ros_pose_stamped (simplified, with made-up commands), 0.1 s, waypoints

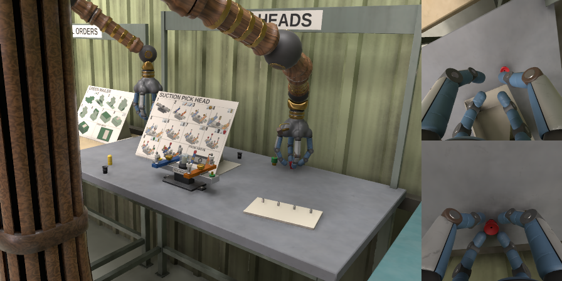R 832 -288 29, 0 0 -100, 78 62 0, 40, tips 0 -30 179, 30 0 179, 0 30 179, -30 0 179. L 686 396 138, 0 0 -100, 93 36 0, 42, tips 0 31 179, 31 0 178, 0 -30 179, -30 0 179. Base. Camera -524 -940 507, 76 60 -26, 63 -78 3
right_pose: {position: {x: 0.8323, y: -0.2881, z: 0.0291}, orientation: {x: -0.433, y: -0.901, z: -0.001, w: 0.000}}
right_gripper: {position: 0.0403}
right_thumb: {thumb_x: 0.0000, thumb_y: -0.0303, thumb_z: 0.1792}
right_index: {index_x: 0.0296, index_y: 0.0000, index_z: 0.1787}
right_middle: {middle_x: -0.0003, middle_y: 0.0296, middle_z: 0.1788}
right_ring: {ring_x: -0.0298, ring_y: -0.0004, ring_z: 0.1789}
left_pose: {position: {x: 0.6861, y: 0.3962, z: 0.1383}, orientation: {x: -0.564, y: -0.826, z: -0.001, w: 0.002}}
left_gripper: {position: 0.0419}
left_thumb: {thumb_x: 0.0000, thumb_y: 0.0312, thumb_z: 0.1790}
left_index: {index_x: 0.0306, index_y: -0.0002, index_z: 0.1785}
left_middle: {middle_x: -0.0004, middle_y: -0.0303, middle_z: 0.1790}
left_ring: {ring_x: -0.0304, ring_y: 0.0001, ring_z: 0.1788}
base: {forward: 0.0000, left: 0.0000, turn_left: 0.000}

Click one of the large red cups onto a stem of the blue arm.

right_pose: {position: {x: 0.8314, y: -0.2884, z: 0.0298}, orientation: {x: -0.434, y: -0.901, z: -0.001, w: 0.000}}
right_gripper: {position: 0.0398}
right_thumb: {thumb_x: 0.0000, thumb_y: -0.0302, thumb_z: 0.1792}
right_index: {index_x: 0.0302, index_y: 0.0000, index_z: 0.1790}
right_middle: {middle_x: -0.0003, middle_y: 0.0293, middle_z: 0.1790}
right_ring: {ring_x: -0.0302, ring_y: -0.0004, ring_z: 0.1791}
left_pose: {position: {x: 0.6858, y: 0.3956, z: 0.1387}, orientation: {x: -0.567, y: -0.824, z: -0.001, w: 0.002}}
left_gripper: {position: 0.0426}
left_thumb: {thumb_x: 0.0000, thumb_y: 0.0316, thumb_z: 0.1790}
left_index: {index_x: 0.0310, index_y: -0.0008, index_z: 0.1787}
left_middle: {middle_x: -0.0008, middle_y: -0.0307, middle_z: 0.1791}
left_ring: {ring_x: -0.0304, ring_y: -0.0001, ring_z: 0.1792}
base: {forward: 0.0003, left: 0.0001, turn_left: 0.000}
